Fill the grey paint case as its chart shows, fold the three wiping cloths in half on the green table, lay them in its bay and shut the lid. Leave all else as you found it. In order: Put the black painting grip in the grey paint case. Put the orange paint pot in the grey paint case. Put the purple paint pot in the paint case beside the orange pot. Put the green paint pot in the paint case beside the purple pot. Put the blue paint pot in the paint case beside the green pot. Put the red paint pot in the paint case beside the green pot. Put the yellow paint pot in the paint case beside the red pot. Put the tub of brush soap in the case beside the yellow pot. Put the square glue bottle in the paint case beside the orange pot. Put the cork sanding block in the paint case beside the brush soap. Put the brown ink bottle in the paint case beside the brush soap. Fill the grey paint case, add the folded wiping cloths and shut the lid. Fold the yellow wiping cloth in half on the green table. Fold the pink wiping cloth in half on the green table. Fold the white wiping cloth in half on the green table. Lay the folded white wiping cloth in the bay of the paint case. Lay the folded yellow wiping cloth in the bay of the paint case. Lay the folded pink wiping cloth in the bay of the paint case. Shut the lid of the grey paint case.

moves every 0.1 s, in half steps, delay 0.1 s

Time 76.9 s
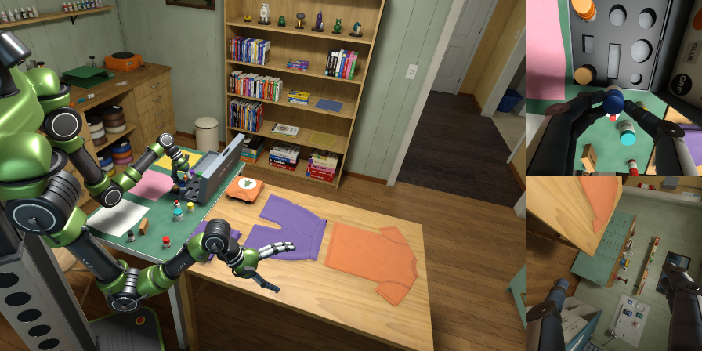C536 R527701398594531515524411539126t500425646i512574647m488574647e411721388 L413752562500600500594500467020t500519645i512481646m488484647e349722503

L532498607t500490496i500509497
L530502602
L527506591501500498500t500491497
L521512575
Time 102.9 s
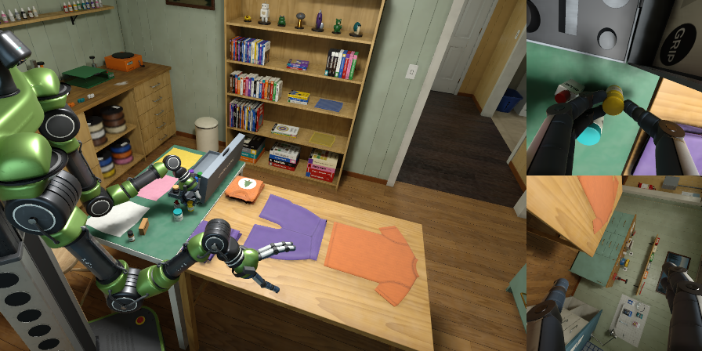C536 R527701398594531515524411539126t500425646i512574647m488574647e411721388 L425765541500600500598500479020t500519645i512482647m488483646e343724490

L491446505t500490497i500510497
L482448509
L469456518
L455464529500502500500
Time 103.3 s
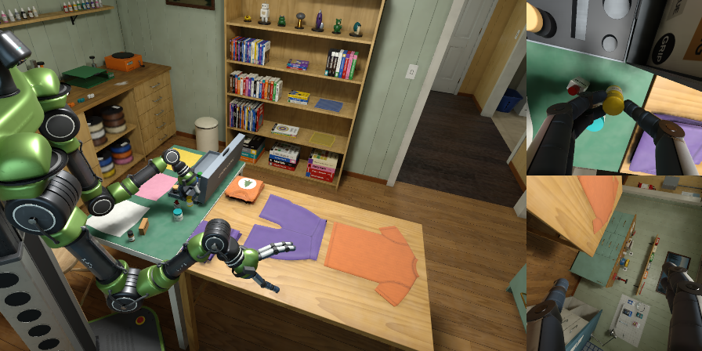C536 R527701398594531515524411539126t500425646i512574647m488574647e411721388 L425758542500600500598500479020t500519645i512482647m488483646e344724491

L446474543500504500500
L446482556500506500500
L459488571500506500500
L475492583500508500500
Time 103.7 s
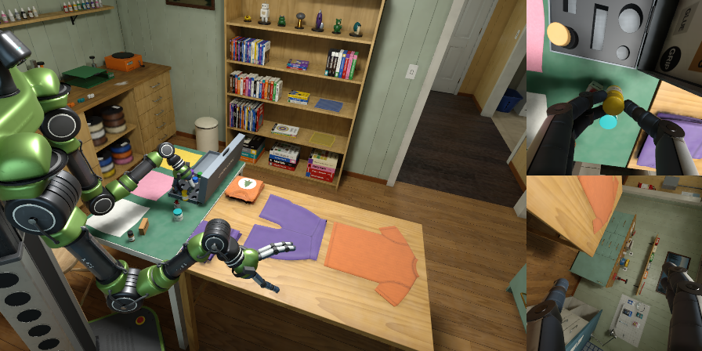C536 R527701398594531515523411539126t500425646i512574647m488574647e411721388 L418752547500600500597500477020t500519645i512482647m488483646e344724492

L498496595499508502500
L519498603502508501500
L537498603502508501500
L548498602502506501500
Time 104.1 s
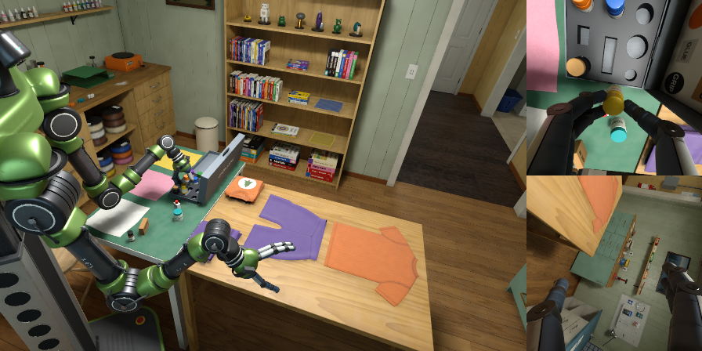C536 R527701398594531515524411539126t500425646i512574647m488574647e411721388 L416752561500600500596500473020t500519645i512482647m488483646e349722501

L556498594500506500500
L563498591500506500500
L562502582500506500500
L560506574501506498500
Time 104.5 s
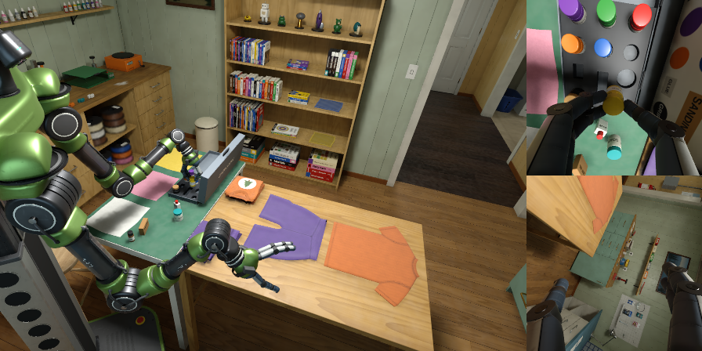C536 R527701398594531515523411540126t500425646i512574647m488574647e411721388 L424752576500600499595500470020t500519645i512482647m488483646e358717514

L552514559
L540518546503504499500
L527520531
L515518519
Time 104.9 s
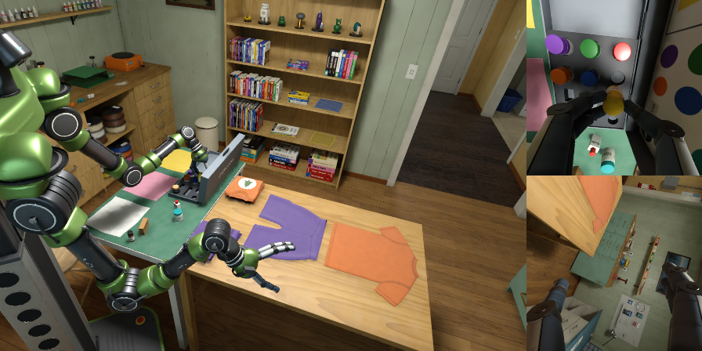C536 R527701398594531515524411540126t500425646i512574647m488574647e411721388 L433754587500600499595500467020t500519645i512482647m488483646e365711524

L509514509
L503506504
hold
L498498499
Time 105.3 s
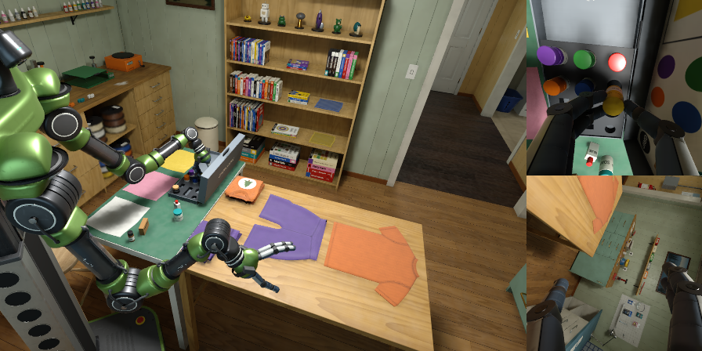C536 R527701398594531515523411540126t500425646i512574647m488574647e411721388 L435757589500600500594501467020t500519645i512482647m488483646e367709526

hold
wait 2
L498502499
L498508499
L498514499
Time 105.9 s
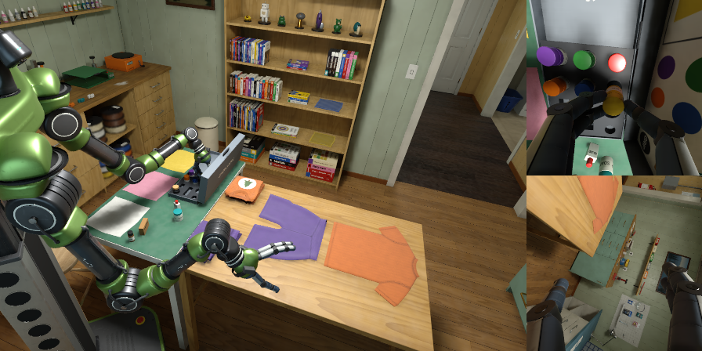C536 R527701398594531515524411540126t500425646i512574647m488574647e411721388 L435757589500600500594500467020t500519645i512482647m488483646e367709526

L498516499
L498518499
L498518499
L498518499
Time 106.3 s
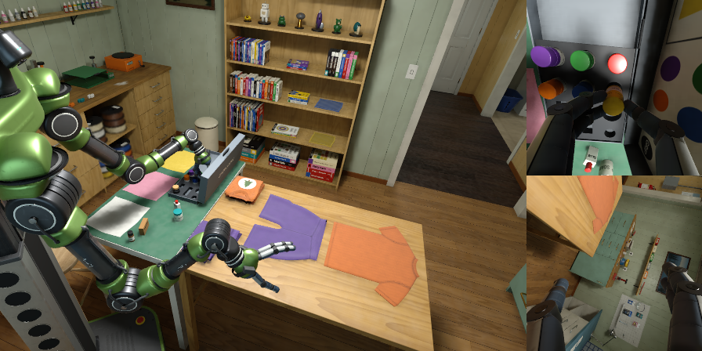C536 R527701398594531515523411540126t500425646i512574647m488574647e411721388 L435760589500600500594500467020t500519645i512482647m488483646e367709526

L498518499
L499516497
L499514497
L499514497
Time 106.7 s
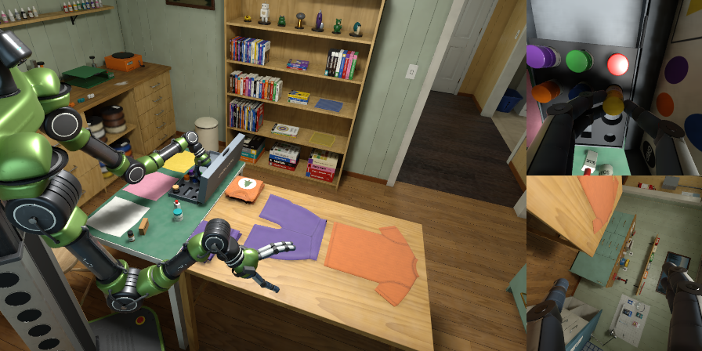C536 R527701398594531515523411540126t500425646i512574647m488574647e411721388 L435762589500600500594500467020t500519645i512482647m488483646e367709526

L498516499
L498516499i500511496
L498516499
L500512500
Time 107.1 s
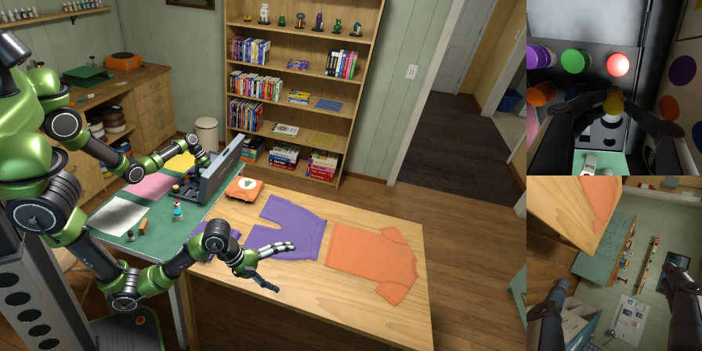C536 R527701398594531515523411540126t500425646i512574647m488574647e411721388 L435765589500600500594500467020t500519645i512482647m488483646e367709525

L498512499
hold
hold
hold
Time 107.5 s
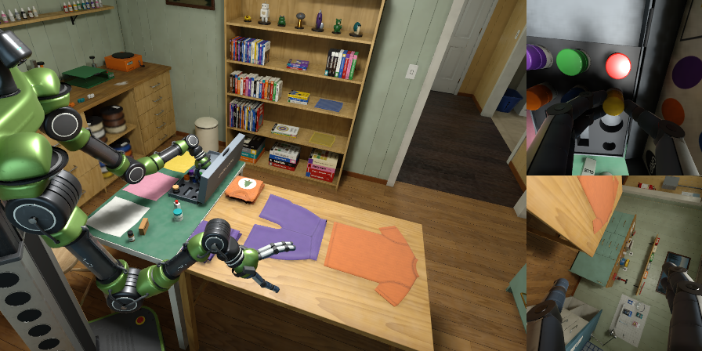C536 R527701398594531515523411540126t500425646i512574647m488574647e411721388 L435767589500600500594500467020t500519645i512482646m488483646e367709526

Lt500493498i500508497m500506498
Lt500497499i500503499m500502499
L499498497t500501500i500499500m500499500
Lt500502500i500498500m500498500
Lt500503500i500497500m500497500
Lt500504500i500496500m500496500
